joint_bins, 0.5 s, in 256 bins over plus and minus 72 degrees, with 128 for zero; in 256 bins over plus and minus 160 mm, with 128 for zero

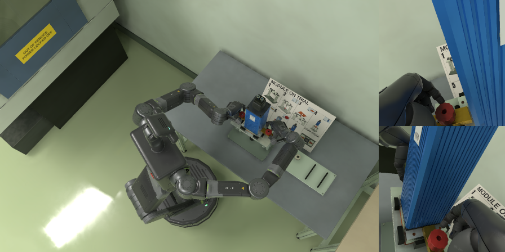R joints 86 37 -83 59 131 -73 -50, 556 -163 264, -23 25 -94, 34 93 16, 30, tips 15 15 124, 15 78 125, 6 43 74, -10 41 66, -22 39 59. L joints 63 13 -63 111 14 -112 97, 493 4 264, 28 -19 -94, -86 -49 -16, 23, tips 15 -20 124, 15 -73 125, 6 -44 74, -10 -41 66, -21 -39 60. Torso joints 324. Base. Camera -2 -597 2026, 11 37 -92, 85 -52 -10

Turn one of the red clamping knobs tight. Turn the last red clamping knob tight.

128 128 128 128 128 128 128 48 128 134 128 128 121 128 128 128 128 128 128 128 128 128 128 128 128 128 128 128 128 128 2 130 109 123 130 148 123 128 128 126 128 128 126 128 128 126 128 128 128 128
